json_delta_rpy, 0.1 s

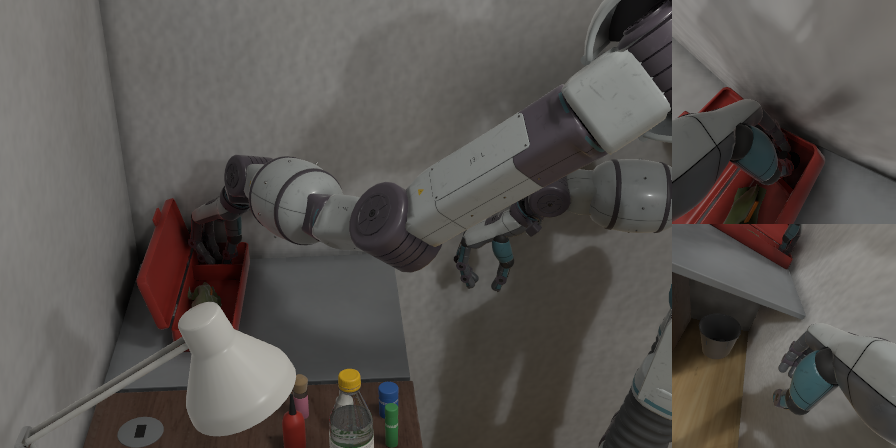R 396 -167 -25, 0 0 -100, 100 9 0, 32, tips 21 32 153, 30 84 155, 6 84 154. L 885 85 37, 1 1 -100, -100 4 -1, 10, tips 21 -42 153, 30 -75 154, 5 -71 153. Base. Camera -228 1469 1043, 45 -76 -47, -87 -50 -4

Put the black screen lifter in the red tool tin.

{"left": {"grip": 0.10}}
